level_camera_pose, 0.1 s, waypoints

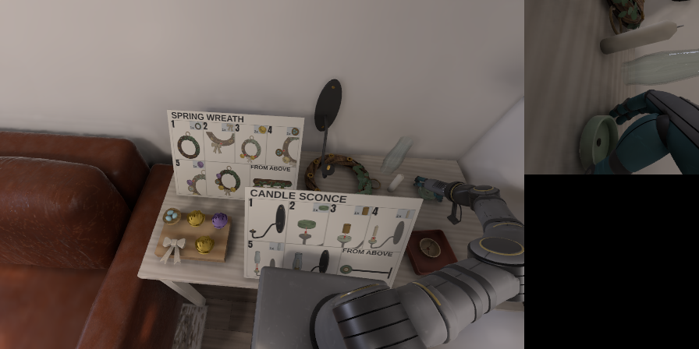R 589 762 463, 36 89 30, -64 0 77, 77, tips 13 -5 105, 18 84 106, 4 84 106. Base. Camera 777, 0 82 58, 100 0 0
R647690366536589530436500577077t500500500i500500500m500500500 B500500500

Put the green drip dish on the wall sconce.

R647690366535589530435500576064t500506500i500492500m500493500 B501501500
